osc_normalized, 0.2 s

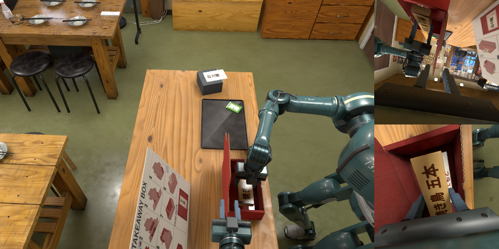R 490 13 937, 7 -1 -100, -100 4 -7, 58. L 579 166 1085, -6 -97 -24, 100 -6 0, 32. Base. Camera 703 553 1940, 1 -64 -77, -100 -1 0

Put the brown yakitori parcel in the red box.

[0.034, -0.002, -0.211, 0.000, 0.000, 0.000, -0.01, 0.000, 0.000, 0.000, 0.000, 0.000, 0.000, 0.41, 0.000, 0.000, 0.000]
